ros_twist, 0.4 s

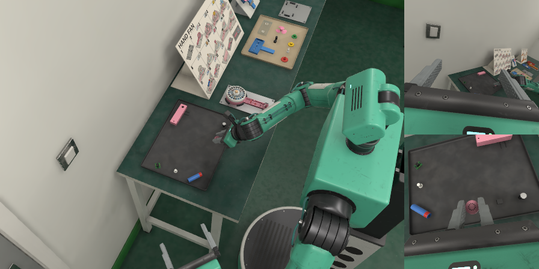R 520 -140 109, 65 -3 -76, -5 -100 0, 24. L 417 418 475, 73 -69 -7, -67 -73 13, 110. Base. Camera 252 718 1526, 20 -50 -84, -92 -38 1

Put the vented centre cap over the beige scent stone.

right_twist: {linear: {x: 0.015, y: -0.226, z: -0.002}, angular: {x: -0.01, y: 0.00, z: -0.15}}
right_gripper: {position: 0.001}
left_twist: {linear: {x: 0.000, y: 0.000, z: 0.000}, angular: {x: 0.00, y: 0.00, z: 0.00}}
left_gripper: {position: 0.110}
cmd_vel: {linear: {x: 0.000, y: 0.000}, angular: {z: 0.000}}
